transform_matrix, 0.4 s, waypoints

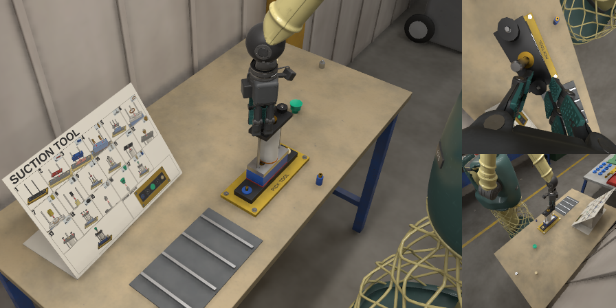R 602 -111 242, 0 0 -100, -34 94 0, 33. Base. Camera 522 848 1058, 11 -71 -69, -99 -16 1
matrix: -0.941 -0.338 0.003 0.602 -0.338 0.941 -0.003 -0.111 -0.002 -0.004 -1.000 0.242; gripper: 0.033
base: 0.000 0.000 0.000

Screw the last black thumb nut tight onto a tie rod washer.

matrix: -0.576 -0.818 0.004 0.601 -0.818 0.576 -0.002 -0.112 -0.001 -0.004 -1.000 0.240
base: 0.000 0.000 -0.001
